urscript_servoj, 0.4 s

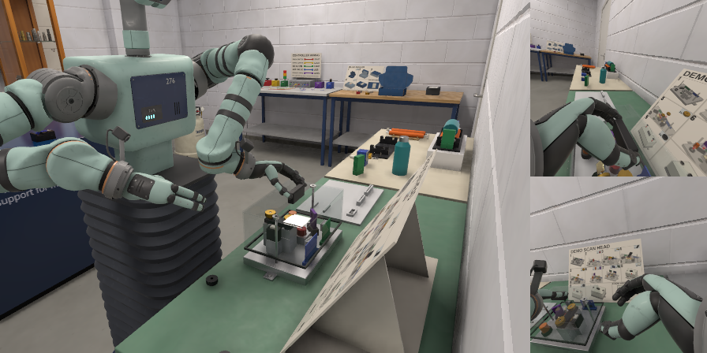R joints -6 75 -2 134 74 -35 83, 389 -235 211, 14 81 -57, 98 -17 0, 35, tips 13 15 104, 20 63 105, 6 63 105. L joints 113 3 -118 89 -145 117 1, 486 3 162, 82 0 -57, -1 -100 0, 55, tips 12 -6 105, 18 -73 106, 3 -74 106. Torso joints 316. Base. Camera 803 -643 469, -49 80 -36, 85 52 -2
servoj([-0.1081, 1.3006, -0.0317, 2.3410, 1.2946, -0.6093, 1.4506]) # right
rq_move(143) # right
set_thumb([0.013, 0.015, 0.104]) # right
set_index([0.020, 0.063, 0.105]) # right
set_middle([0.006, 0.063, 0.105]) # right
servoj([1.9758, 0.0526, -2.0647, 1.5602, -2.5351, 2.0346, 0.0105]) # left
rq_move(80) # left
set_thumb([0.012, -0.006, 0.105]) # left
set_index([0.018, -0.073, 0.106]) # left
set_middle([0.003, -0.074, 0.106]) # left
set_torso([0.316])
set_base([0.000, 0.000, 0.0000])

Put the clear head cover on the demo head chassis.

servoj([-0.1095, 1.3005, -0.0308, 2.3415, 1.2944, -0.6088, 1.4502]) # right
rq_move(142) # right
set_index([0.020, 0.064, 0.105]) # right
servoj([1.9699, 0.0486, -2.0681, 1.5556, -2.5374, 2.0330, 0.0137]) # left
rq_move(126) # left
set_thumb([0.016, -0.021, 0.104]) # left
set_index([0.017, -0.063, 0.105]) # left
set_middle([0.004, -0.068, 0.105]) # left
